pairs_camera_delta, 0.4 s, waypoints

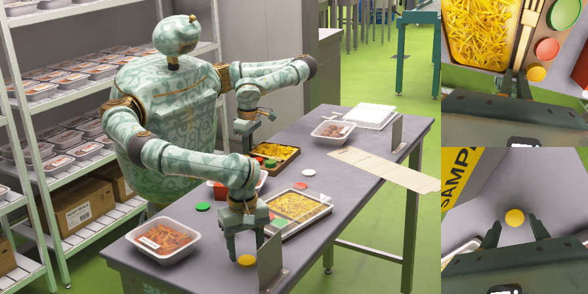R 61 248 1192, 8 92 38, -94 20 -28, 59. L 91 10 1713, 2 90 43, -52 37 -77, 11. Base. Camera 721, -9 -92 -38

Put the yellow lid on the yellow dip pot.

R: position x=+1 y=+16 z=+7 rotation rx=+0.4 ry=+0.1 rz=-0.3 | L: position x=+1 y=+10 z=+4 rotation rx=+0.0 ry=-0.1 rz=+0.1 grip=-3 | base forward=+0 left=+0 turn_left=+0.0
